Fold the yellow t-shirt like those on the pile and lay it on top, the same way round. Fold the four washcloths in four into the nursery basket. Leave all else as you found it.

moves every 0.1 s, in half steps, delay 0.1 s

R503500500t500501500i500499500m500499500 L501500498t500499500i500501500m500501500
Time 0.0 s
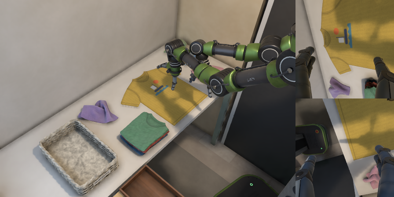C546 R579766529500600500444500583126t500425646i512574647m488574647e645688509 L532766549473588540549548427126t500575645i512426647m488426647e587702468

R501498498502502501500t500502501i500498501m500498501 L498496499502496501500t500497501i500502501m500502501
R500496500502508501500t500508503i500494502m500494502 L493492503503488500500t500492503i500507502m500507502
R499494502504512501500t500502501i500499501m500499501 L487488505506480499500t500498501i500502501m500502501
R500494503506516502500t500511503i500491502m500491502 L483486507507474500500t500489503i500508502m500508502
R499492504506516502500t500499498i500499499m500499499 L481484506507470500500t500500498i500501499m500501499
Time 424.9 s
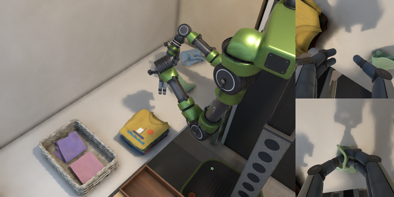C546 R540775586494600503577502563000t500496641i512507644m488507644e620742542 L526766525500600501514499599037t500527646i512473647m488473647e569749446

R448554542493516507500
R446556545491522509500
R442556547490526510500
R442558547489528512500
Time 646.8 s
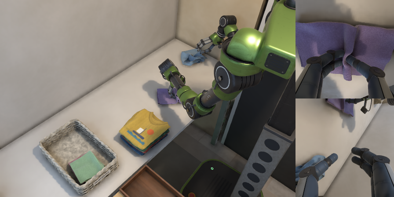C546 R588761609422562486443422473030t500476646i512523647m488522647e644748536 L548803550497600500600503506002t500511643i512491644m488491644e565741469

L497468498499500512500
L494462498500500514500
L495458497500500517500
L492454497499502519500
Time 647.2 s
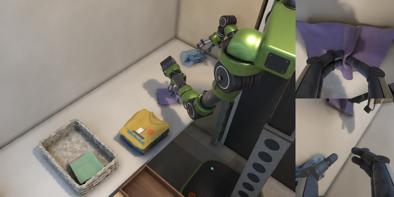C546 R588761609422562486443422473030t500476646i512523647m488522647e644748536 L547799549492600499600508505002t500511643i512491644m488491644e566742469

L492454497499500519500
L491454499498500520500
L490456498499500522500
L485456497502502526500
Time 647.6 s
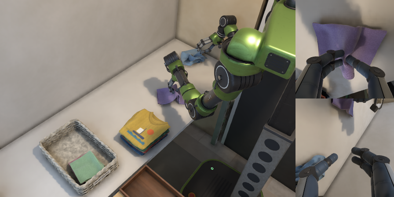C546 R588761609422562486443422473030t500476646i512523647m488522647e644748536 L546792549482598499598518505002t500510643i512491644m488491644e567742468

L481456496501502530500
L475454497502504536500
L469454495502504538500
L463452496503504541500
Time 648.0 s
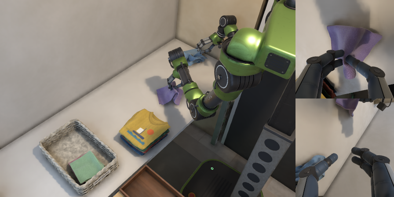C546 R588761609422562486443422473030t500476646i512523647m488522647e644748536 L542785549467594500594533503002t500510642i512491644m488491644e569742468

L459454496503504541500t500476486
L455456495502504538500
L453458494503504534500
L449460493504504529500
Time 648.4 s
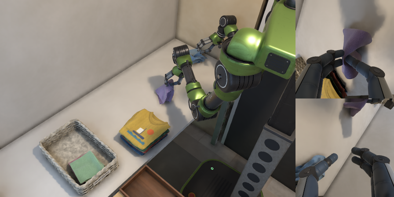C546 R588761609422562486443422473030t500476646i512523647m488522647e644748536 L535778549448585502585552502002t500510642i512491644m488491644e571743467

L447464492504506525500i500519491
L441466490505508521500
L434466490503510517500
L428466488501512516500
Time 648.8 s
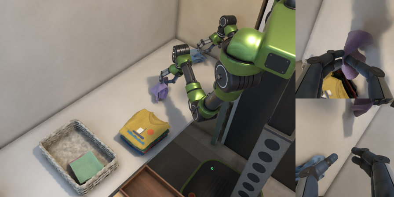C546 R588761609422562486443422473030t500476646i512523647m488522647e644748536 L527772548438578506578562500002t500510642i512491644m488490645e571744466

L420468485500514514500
L415470485500516514500m500520490
L409470483498518513500
L406472480498518513500t500476486
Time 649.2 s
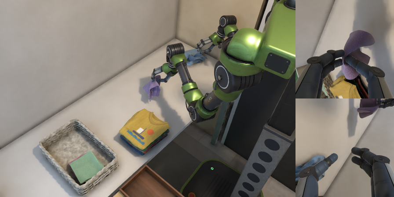C546 R588761609422562486443422473030t500476646i512523647m488522647e644748536 L514767546433573511573568495002t500510642i512491644m488490645e568743465

L405472479498520510500
L403474478498520510500
L403476478498520510500
L402480475498520510500
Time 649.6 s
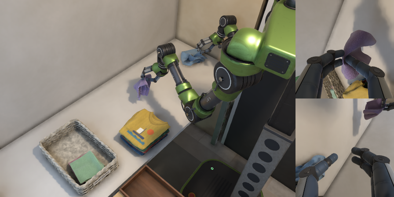C546 R588761609422562486443422473030t500476646i512523647m488522647e644748536 L500763544431570517569571487001t500509642i512491644m488490645e564743465

L405482475497520508500
L408484474498518506500
L409488473498518506500
L409490470499518504500
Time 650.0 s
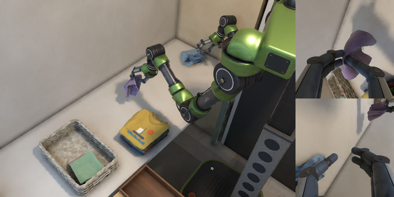C546 R588761609422562486443422473030t500476646i512523647m488522647e644748536 L485760540430568523564574479001t500509642i512491644m488490645e558742465

L404490467498518503500
L400490464499518502500
L396490461499520502500
L395492458500520500500
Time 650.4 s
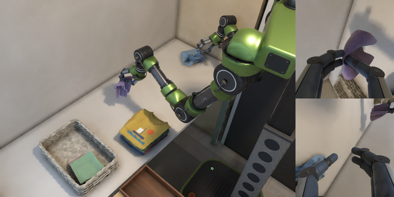C546 R588761609422562486443422473030t500476646i512523647m488522647e644748536 L470759536432567529561574472001t500509642i512491644m488490645e552740464

L393492457498520499500
L396492456498520499500
L398492458498520499500
L402492458500520497500
